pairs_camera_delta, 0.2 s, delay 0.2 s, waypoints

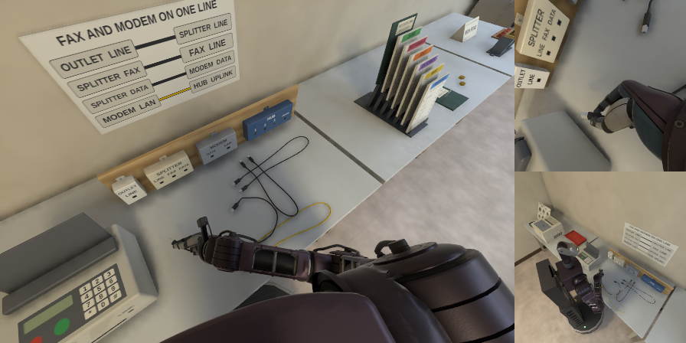R -215 200 571, -96 23 18, 17 -5 98, 0, tips 12 29 105, 14 47 106, 5 38 53, -9 35 48, -18 35 43. Base. Head -19 55. Camera 655, 0 -57 -82

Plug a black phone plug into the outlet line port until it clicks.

position x=-57 y=-14 z=+11 rotation rx=-15.7 ry=-0.9 rz=+11.2 grip=-1 thumb thumb_x=+2 thumb_y=+15 thumb_z=-5 index index_x=+2 index_y=-15 index_z=-6 middle middle_x=+0 middle_y=+0 middle_z=+0 ring ring_x=+0 ring_y=+1 ring_z=-1 little little_x=+1 little_y=-1 little_z=+1 | base forward=+0 left=+0 turn_left=+0.0
